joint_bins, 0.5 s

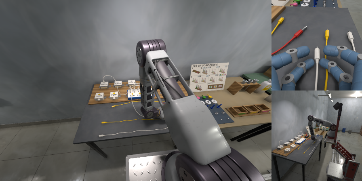R joints -11 67 128 -94 60 -73, 591 -147 29, 11 -86 -50, -99 -13 0, 22, tips 18 -19 131, 18 19 130, -18 13 147, -18 -13 146. Torso joints 517. Base. Head -6 45. Camera 231 182 692, 71 -7 -70, -10 -100 0

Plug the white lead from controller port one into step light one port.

130 129 127 126 128 128 45 128 128 128 128 128 128 128 127 128 128 131 128 128 128 128 128 128 128
